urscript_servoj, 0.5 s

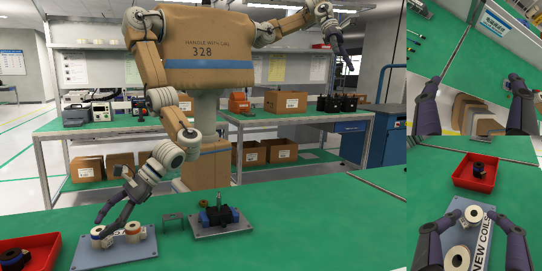R joints 25 -6 1 41 75 -31 117, 367 -483 55, 2 -77 -64, -100 -3 0, 48, tips 0 -32 146, 0 32 147. L joints 14 107 8 138 -58 6 -106, 370 371 455, 60 -21 -77, 16 -91 37, 126, tips 0 75 146, 0 -74 147. Torso joints 660. Base. Camera 955 -515 419, -85 46 -25, 47 88 0
servoj([0.4437, -0.1004, 0.0150, 0.7234, 1.3074, -0.5424, 2.0491]) # right
rq_move(158) # right
set_thumb([0.000, -0.032, 0.146]) # right
set_index([0.000, 0.032, 0.147]) # right
servoj([0.2519, 1.8751, 0.1421, 2.4061, -1.0064, 0.1051, -1.8551]) # left
rq_move(0) # left
set_thumb([0.000, 0.075, 0.146]) # left
set_index([0.000, -0.074, 0.147]) # left
set_torso([0.660])
set_base([0.000, 0.000, 0.0000])

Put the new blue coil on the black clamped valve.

servoj([0.4602, -0.0931, 0.0368, 0.6515, 1.2559, -0.5172, 2.1091]) # right
rq_move(194) # right
set_thumb([0.000, -0.022, 0.146]) # right
set_index([0.000, 0.024, 0.147]) # right
servoj([0.2533, 1.8743, 0.1411, 2.4058, -1.0072, 0.1052, -1.8557]) # left
set_base([0.000, 0.000, -0.0001])
